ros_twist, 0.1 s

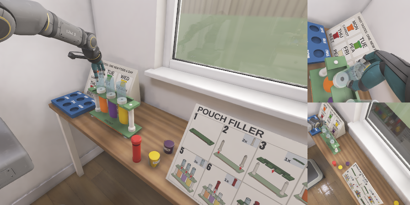R 565 81 242, -1 -1 -100, 83 55 -2, 37, tips 13 13 105, 19 63 105, 4 62 106. Base. Camera 146 -572 532, 70 51 -51, 61 -79 4

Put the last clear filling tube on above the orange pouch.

twist: {linear: {x: 0.000, y: 0.000, z: 0.000}, angular: {x: 0.01, y: 0.00, z: -1.93}}
gripper: {position: 0.022}
thumb: {thumb_x: 0.000, thumb_y: 0.000, thumb_z: 0.000}
index: {index_x: 0.000, index_y: 0.000, index_z: 0.000}
middle: {middle_x: 0.000, middle_y: 0.000, middle_z: 0.000}
cmd_vel: {linear: {x: 0.000, y: 0.000}, angular: {z: 0.00}}
